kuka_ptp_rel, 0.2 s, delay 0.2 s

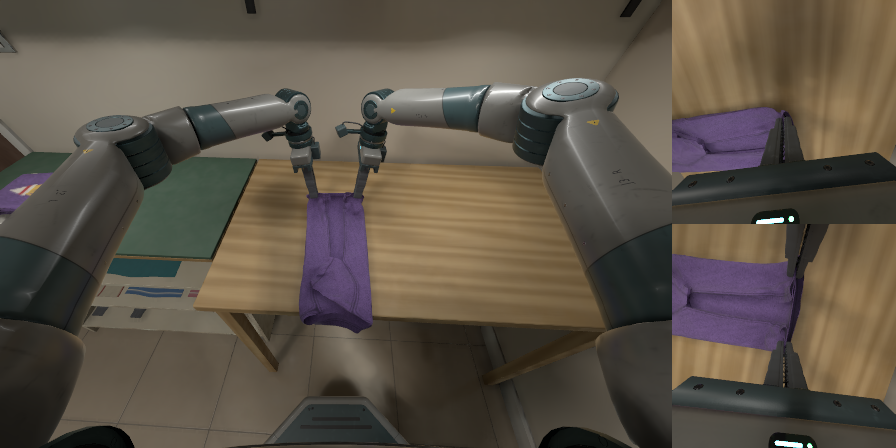R joints 96 16 -110 68 -70 72 -43, 719 -67 64, -5 14 -99, 100 0 -6, 3. L joints 88 18 -93 68 97 -82 -41, 719 70 64, -6 -13 -99, 100 0 -6, 3. Torso joints 650. Base. Head 0 48. Camera 137 0 573, 67 0 -75, 0 -100 0

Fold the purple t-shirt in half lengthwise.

R: PTP_REL {A1 3.24, A2 2.53, A3 -1.01, A4 8.94, A5 -3.51, A6 -3.05, A7 6.57}
R: GRIP(2.5)
L: PTP_REL {A1 1.53, A2 3.04, A3 0.21, A4 8.85, A5 -2.71, A6 1.39, A7 5.95}
L: GRIP(2.6)
